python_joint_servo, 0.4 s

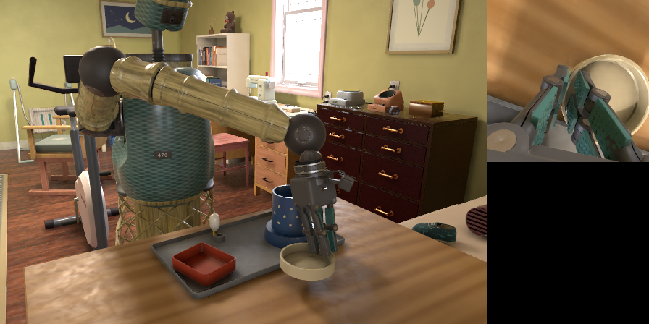R joints 113 -9 63 67 114 61 39, 825 334 66, 24 13 -96, 50 -87 0, 11. Torso joints 459. Camera 1493 42 443, -95 18 -27, 18 98 0
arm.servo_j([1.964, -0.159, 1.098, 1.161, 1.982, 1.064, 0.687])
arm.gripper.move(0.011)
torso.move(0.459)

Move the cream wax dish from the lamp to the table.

arm.servo_j([1.956, -0.163, 1.088, 1.167, 1.972, 1.052, 0.698])
arm.gripper.move(0.007)
